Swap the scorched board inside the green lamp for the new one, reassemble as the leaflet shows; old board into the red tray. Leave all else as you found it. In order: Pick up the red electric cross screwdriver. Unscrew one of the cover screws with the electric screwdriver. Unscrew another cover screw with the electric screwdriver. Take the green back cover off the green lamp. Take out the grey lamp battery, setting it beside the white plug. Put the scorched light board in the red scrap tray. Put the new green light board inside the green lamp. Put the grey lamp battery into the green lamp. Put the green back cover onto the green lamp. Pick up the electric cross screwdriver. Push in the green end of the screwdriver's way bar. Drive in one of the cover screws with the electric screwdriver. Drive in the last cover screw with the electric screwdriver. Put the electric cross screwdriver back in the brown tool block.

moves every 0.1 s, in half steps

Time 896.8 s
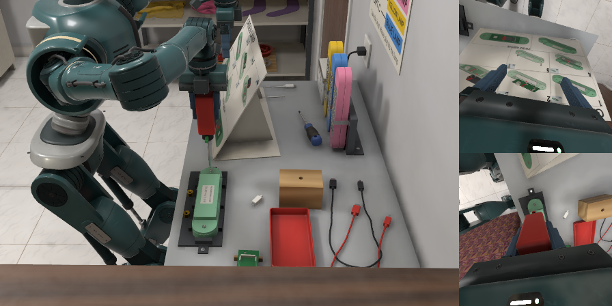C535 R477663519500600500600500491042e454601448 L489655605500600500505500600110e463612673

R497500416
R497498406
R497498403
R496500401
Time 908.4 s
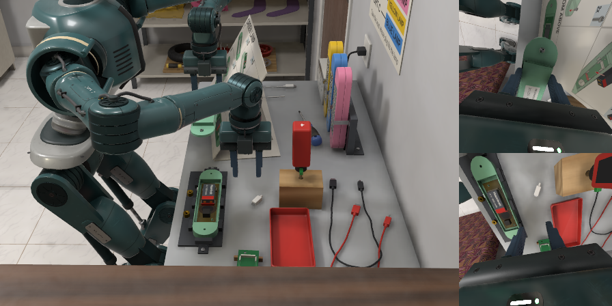C535 R498684488500600500600500494042e445615437 L477669562500600499600500495052e486617633

R420548550e492510493 L527456599e466478598
R422546549500498500500 L526456597e460484595
R428542547 L525460593e459492586
R435538541501498502500 L522464582e459492573
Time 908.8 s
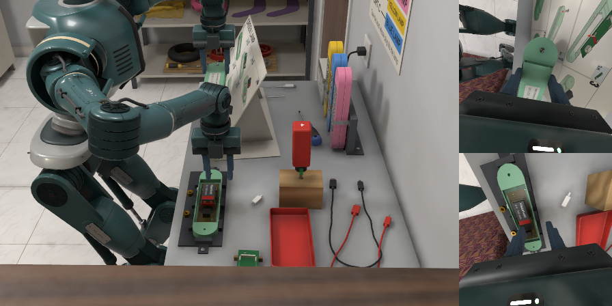C535 R482693498501600500600499495042e444617436 L482660581500600499600500495052e478614653

R452528530 L516472562
R468520520 L511482540
R485510510 L506490521
hold
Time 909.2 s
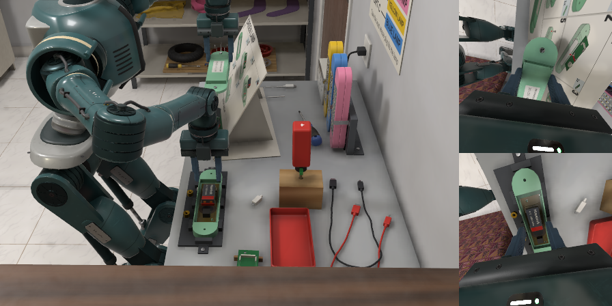C535 R477697502500600500600500496042e446619437 L484657589500600500600500495052e473613662

hold
R500500500
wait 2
R498516501
R498534501
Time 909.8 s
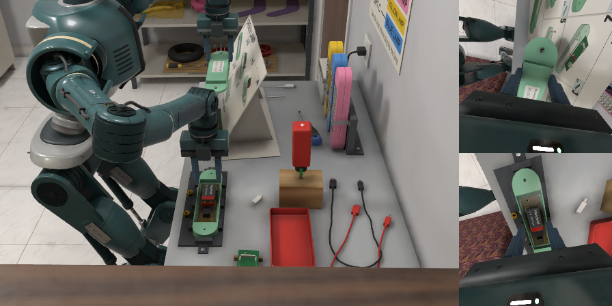C535 R476698502500600500600500496042e446619437 L484657589500600500600500495052e473613662

R500542500
R500542500
R498536501
R498526501
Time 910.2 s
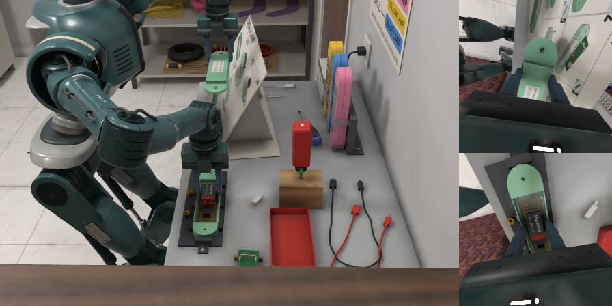C535 R476706502500600500600500496042e448623438 L484657589500600500600500495052e473613662

R500514500
hold
hold
R500500500500500500460
